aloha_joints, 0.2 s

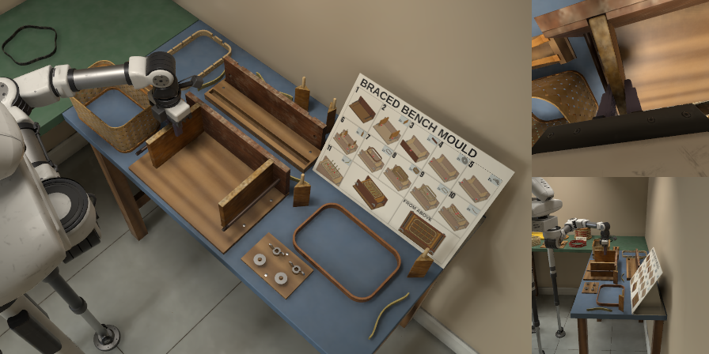R joints -95 98 80 121 78 94 139, 579 228 97, 1 1 -100, 25 -97 0, 16. Torso joints 549. Base. Camera 312 -673 1264, 28 46 -84, 85 -52 -1
[-1.665, 1.711, 1.397, 2.110, 1.368, 1.643, 2.419, 0.14, 0.549, 0.000, 0.000, 0.000]

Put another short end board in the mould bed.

[-1.664, 1.711, 1.397, 2.110, 1.369, 1.643, 2.419, 0.31, 0.549, 0.000, 0.000, 0.000]
